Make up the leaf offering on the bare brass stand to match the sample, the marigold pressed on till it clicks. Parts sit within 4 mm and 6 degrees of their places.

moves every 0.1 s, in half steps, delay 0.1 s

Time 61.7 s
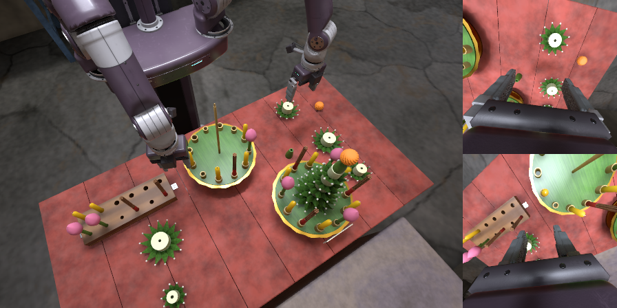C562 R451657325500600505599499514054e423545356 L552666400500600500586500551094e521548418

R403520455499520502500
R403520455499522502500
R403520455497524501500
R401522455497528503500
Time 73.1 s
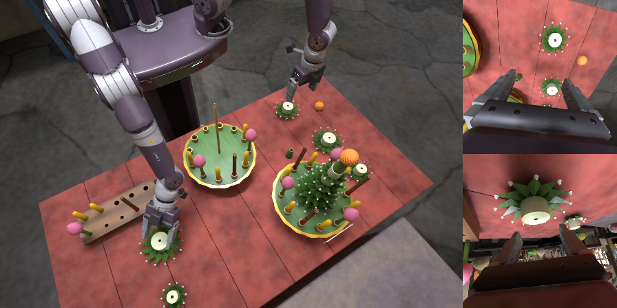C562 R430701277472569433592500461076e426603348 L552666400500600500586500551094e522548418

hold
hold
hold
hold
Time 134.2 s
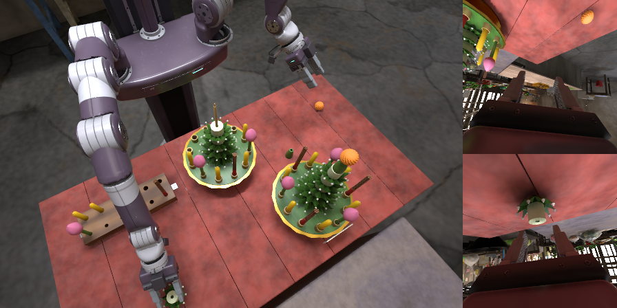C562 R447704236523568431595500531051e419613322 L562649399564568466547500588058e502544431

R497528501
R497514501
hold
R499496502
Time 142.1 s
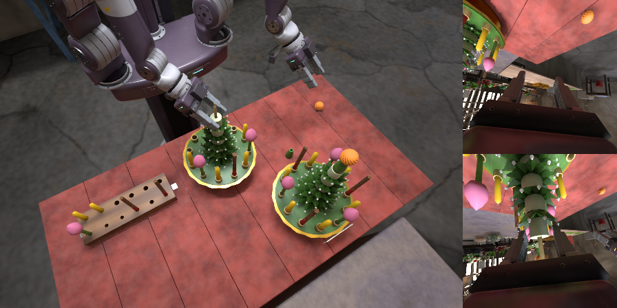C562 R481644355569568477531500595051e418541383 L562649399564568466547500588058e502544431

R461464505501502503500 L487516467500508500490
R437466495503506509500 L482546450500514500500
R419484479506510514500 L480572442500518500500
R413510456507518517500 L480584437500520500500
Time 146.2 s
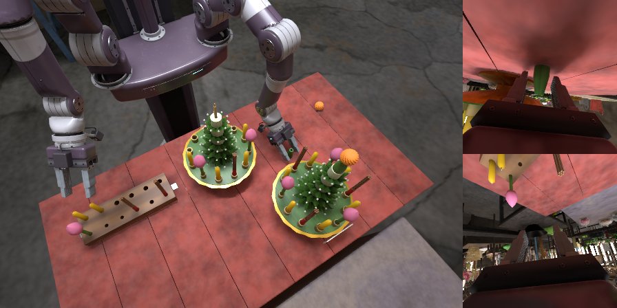C562 R392649299499568427600500498051e393545366 L551715362550568446573499568048e522606393

hold
L499498502500502500460
L499498502500502500460
L499498502500500500460
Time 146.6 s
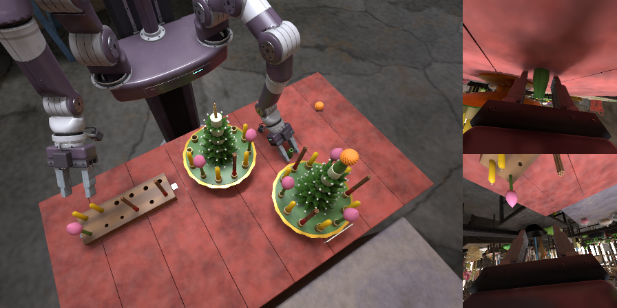C562 R391649299499568427600500498051e393545366 L551716362550568446574499567043e523607393

L499498502500500500490
L499494502500500500490
L497476503500500500490
L492452506500504500500
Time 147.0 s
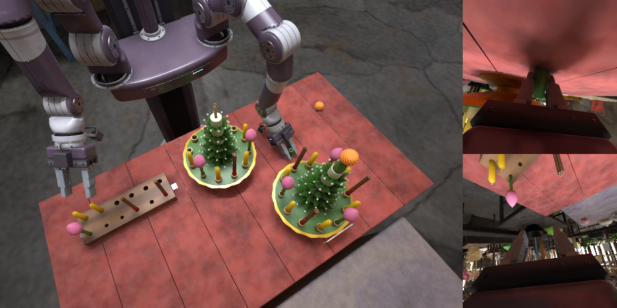C562 R392649299499568427600500498051e393545366 L551715362549568446574499567027e523606393

L482424509498508499500
L473408513498512499500
L467402513500516500500
L461400511500518500500
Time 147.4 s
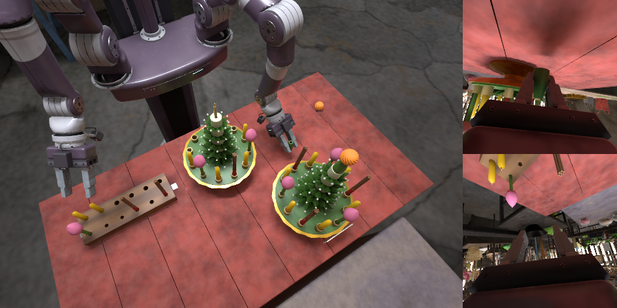C562 R392649299499568427600500498051e393545366 L547701364547568443577500563027e521592396

L456402507499518502500
L450402499499518502500
L444404493500518500500
L440408490500518500500
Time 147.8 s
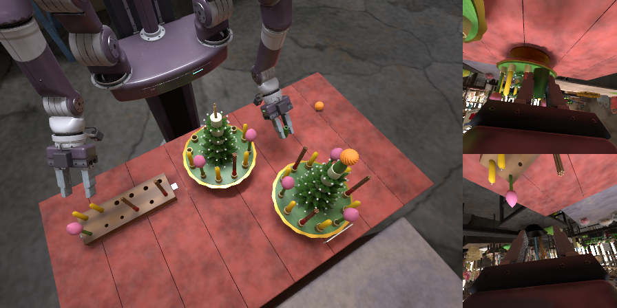C562 R392649299499568427600500498051e393545366 L539682365540568439584500554027e513570404

L438408485500518500500
L434412482499516502500
L433416479499516502500
L431414479499516502500
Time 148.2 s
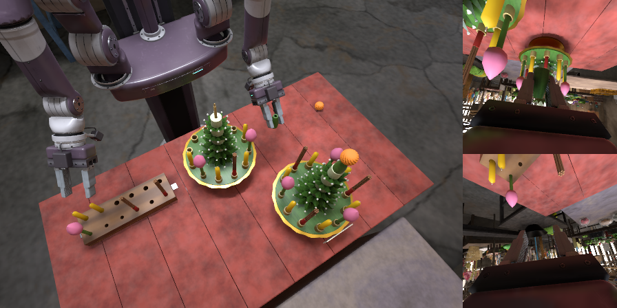C562 R391649299498568427600500498051e393545366 L525660362531568434591499542027e498552412

L432416477500516500500
L430416476500516500500e441452561
Re502500501 L427418477499516502500
L427420477499516502500
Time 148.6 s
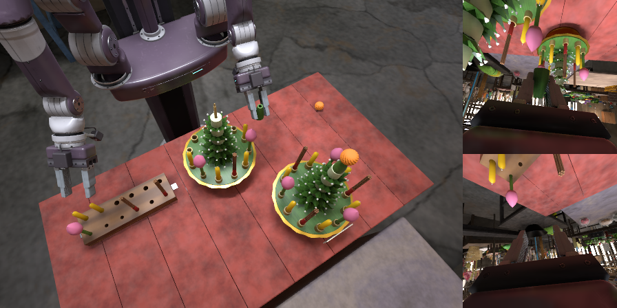C562 R391649299499568427600500498051e393544366 L512644357525568431594499534027e484540426

L422420480499518502500
L419424485499520502500e476480564
Re499502502 L414438494499524502500e485484556
L413454504499526502500e491490548
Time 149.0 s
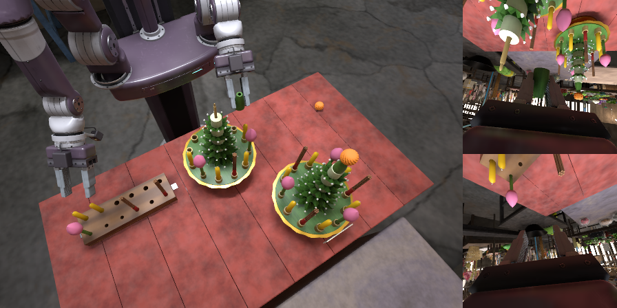C562 R391649299499568427600500498051e393544366 L494624353516568429598499521027e476535441

L429478507500522500500
L448496505500516500500
L468502501
hold
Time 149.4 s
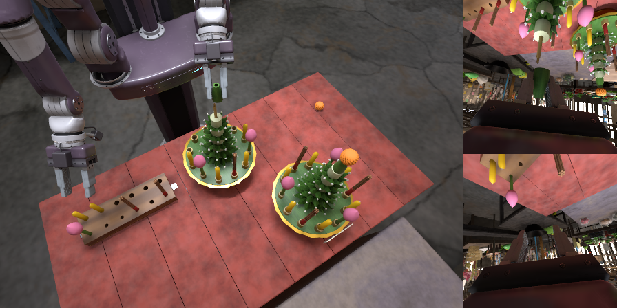C562 R391649299499568427600500498051e393545366 L480619354505568427600499506027e475533448

hold
hold
hold
hold
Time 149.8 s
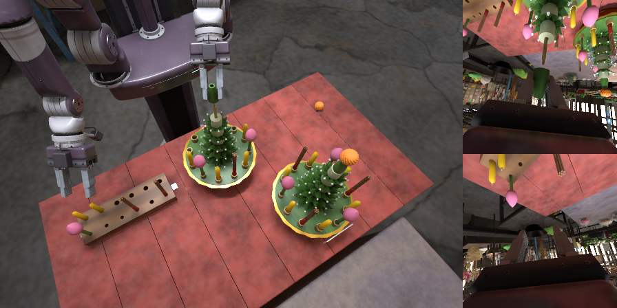C562 R391649299499568427600500498051e393545366 L478619353504568427600500504027e475533448

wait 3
L503506499
L506512495
L503518497
L502522501
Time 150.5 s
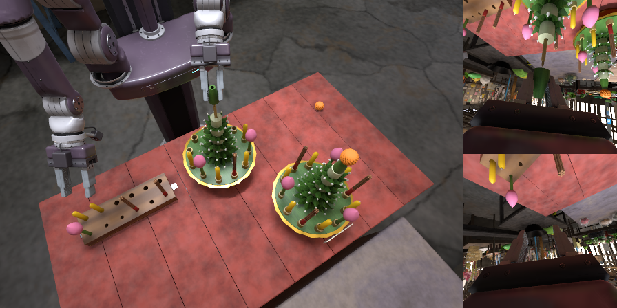C562 R391649299499568427600500498051e393545366 L479620353504568427600499505027e475533446

L501520503
L501516503
L499514502
L499510502
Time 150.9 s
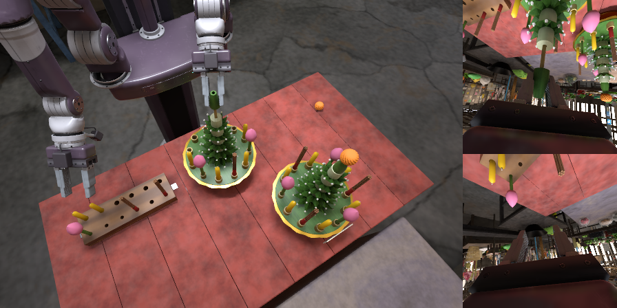C562 R391649299499568427600500498051e393545366 L479625352504568427600499505027e475534442

hold
hold
hold
hold
L502516501
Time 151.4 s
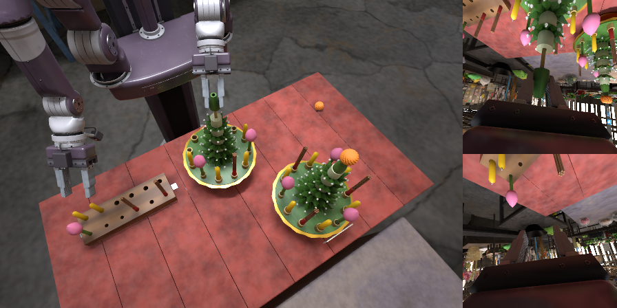C562 R391649299499568427600500498051e393545366 L479627353504568427600499505027e475534440

L502532501
L500540500
L502542501
L502534501
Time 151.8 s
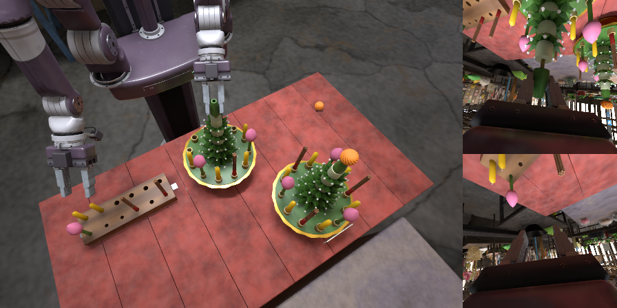C562 R391649299499568427600500498051e393545366 L479632352504568427600499505027e475536434

L502522501
hold
L502502501
hold
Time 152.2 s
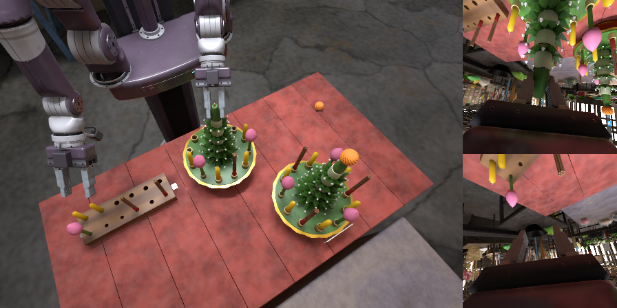C562 R391649299499568427600500498051e393545366 L479638353504568427600500505027e476537429

hold
L502498501500500500521
hold
hold
L499500502
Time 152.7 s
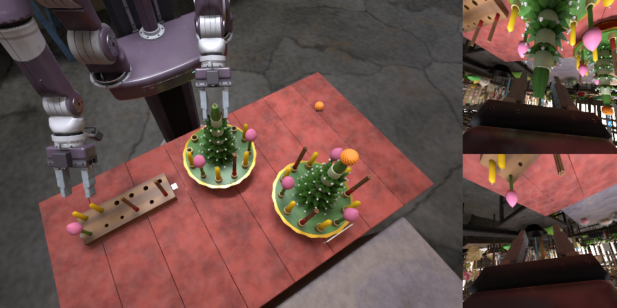C562 R391649299499568427600500498051e393545366 L479638352503568427600500504048e476537429

L499490510
L499470523
L502458528496508501500
L502462521487522500500
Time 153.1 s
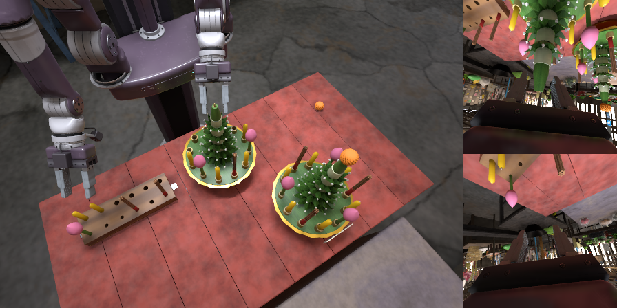C562 R391649299499568427600500498051e393545366 L479634355503568427600500504048e475536433

L502474513484530499500
L501484509485534502500
L501488504484534503500
L501488504484534505500e522508477
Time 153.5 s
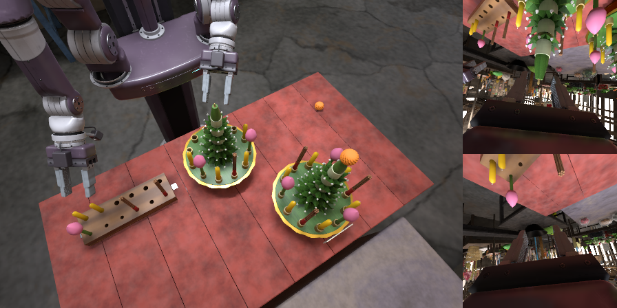C562 R391649299499568427600500498051e393545366 L479628358485559421598500481048e477535439

L509490511482532505508e531514474
L523494520479530506500e549514465
Re501500498 L546498533479518508500e556522475
L573506548481496507500
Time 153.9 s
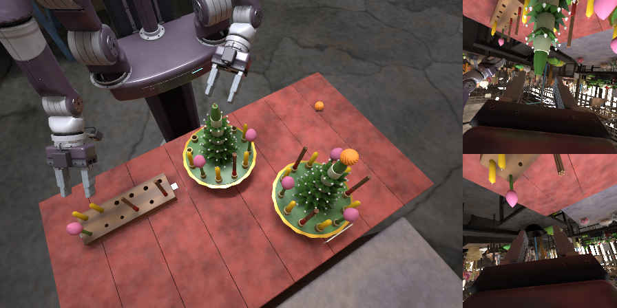C562 R391649299499568427600500498051e393545367 L483627361464546419591500460056e484537433

L586512554486478504500
L584516553492468504500
L579522550496462501500
L576526545499460497500
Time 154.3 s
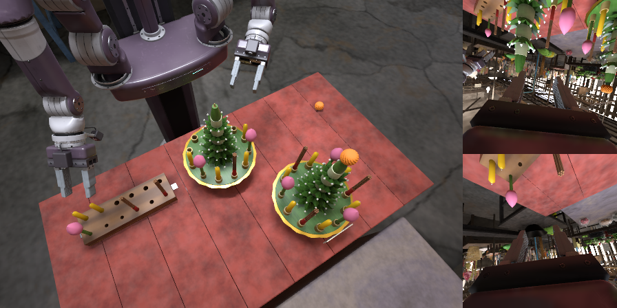C562 R392649299499568427600500498051e393545367 L501629372477537410597501475056e495541434

L577530543503460499500
L577536543504460499500
L578542545504460499500
L580546546506460500500
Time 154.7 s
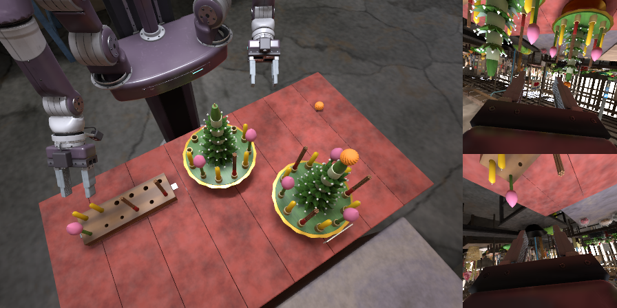C562 R391649299499568427600500498051e393545367 L517636382503538407600501504056e503545438

L579550543508460500500
L577554543508462500500
L578558545510460501500
L576560545512460502500
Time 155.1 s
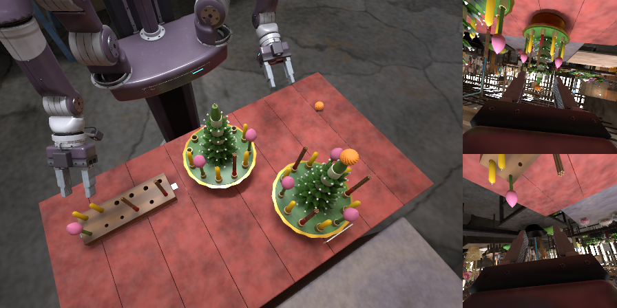C562 R391649299499568427600500498051e393545367 L533647391528541413595501531056e514553442

L576564545511460504500
L574566544511462505500
L574568544511462505500
L574570546511460505500
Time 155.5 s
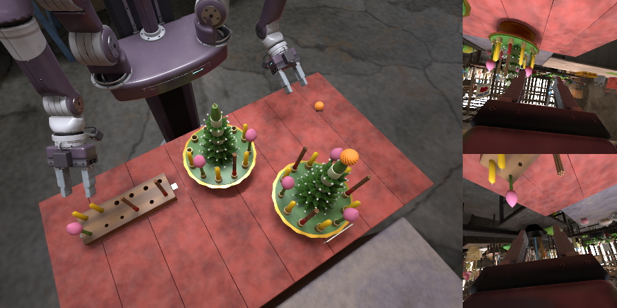C562 R392649299499568427600500498051e393545367 L550661400549548427583501556056e523563443

L574572546513460506500
L574572546512460508500
L570572545510460509500
L568572544510462509500
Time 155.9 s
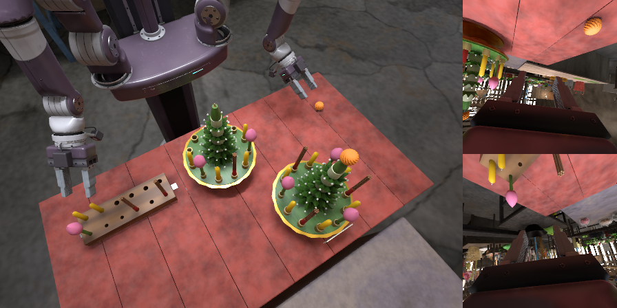C562 R392649299499568427600500498051e393545367 L566677409564555446564501577056e531574441

L568572544509462511500
L570574545509460511500
L568574544507462511500
L561570540507464511500
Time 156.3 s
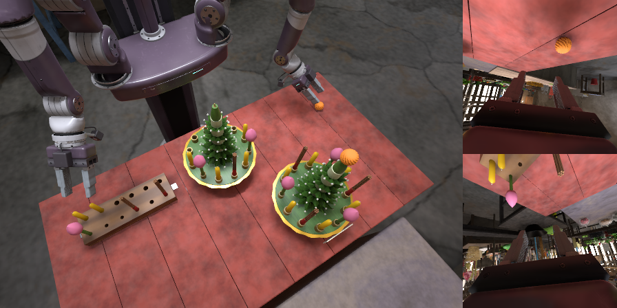C562 R392649299499568427600500498051e393545367 L580691418571562465543501590056e538586438

L550560534505468510500
L534548525504476508500
Re501500498 L518528516503486505500e498526493
R497500501 L505510506
